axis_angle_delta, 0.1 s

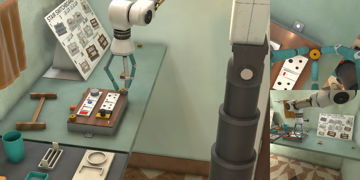R 411 -187 61, 1 0 -100, -100 3 -1, 29, tips 0 -21 200, 18 10 199, -18 11 199. Base. Camera 88 1057 779, 19 -85 -49, -98 -21 -1

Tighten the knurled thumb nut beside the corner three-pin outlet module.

position: 0.1 -0.1 -0.2; rotation: 0.07 -0.07 0.99 35.2; gripper: 2.9; thumb: 0.0 0.0 0.0; index: 0.0 0.0 0.0; middle: 0.0 0.0 0.0
base: 0.0 0.0 0.0
